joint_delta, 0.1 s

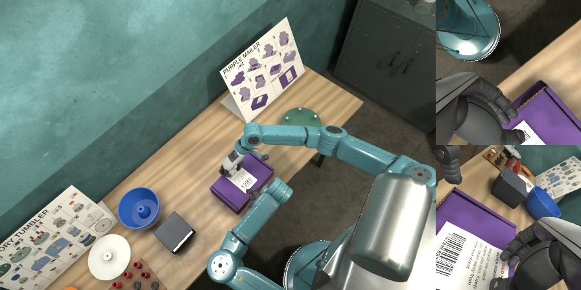R joints 76 10 -60 59 76 -66 -33, 609 -3 888, 1 1 -100, 33 94 1, 28, tips 15 25 125, 21 68 126, 4 68 125. L joints 84 17 -80 112 59 -101 -90, 483 39 932, 83 1 -56, 56 1 83, 18, tips 15 -31 124, 21 -63 125, 4 -64 125. Torso joints 262. Base. Camera 240 305 2067, 38 -27 -89, -74 -66 -11

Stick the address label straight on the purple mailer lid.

R504506500517497486517508t501496501i500502500m500507502 L502533508524508500490518t500509500i500491500m500492500 B500500500
